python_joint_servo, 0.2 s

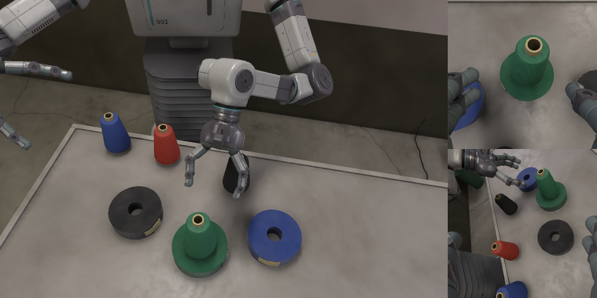R joints 69 50 -21 101 111 -94 87, 615 -244 388, 11 78 -62, 80 -43 -41, 126, tips 0 -75 146, 12 74 147, -12 74 147. L joints 60 23 -49 111 29 -92 131, 684 72 214, 59 -18 -79, -29 -96 0, 92, tips 0 55 146, 12 -53 147, -12 -54 147. Torso joints 183. Camera 1058 57 814, -62 6 -78, 5 100 3
right.servo_j([1.211, 0.880, -0.366, 1.770, 1.931, -1.639, 1.521])
right.gripper.move(0.126)
right.move_thumb(0.000, -0.075, 0.146)
right.move_index(0.012, 0.074, 0.147)
right.move_middle(-0.012, 0.074, 0.147)
left.servo_j([1.041, 0.399, -0.859, 1.941, 0.510, -1.598, 2.278])
left.gripper.move(0.092)
left.move_thumb(0.000, 0.055, 0.146)
left.move_index(0.012, -0.053, 0.147)
left.move_middle(-0.012, -0.054, 0.147)
torso.move(0.183)

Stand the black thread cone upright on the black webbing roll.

right.servo_j([1.212, 0.879, -0.366, 1.769, 1.930, -1.640, 1.521])
left.servo_j([0.943, 0.495, -0.826, 2.132, 0.503, -1.660, 2.329])
left.move_thumb(0.000, 0.056, 0.146)
left.move_middle(-0.012, -0.053, 0.147)
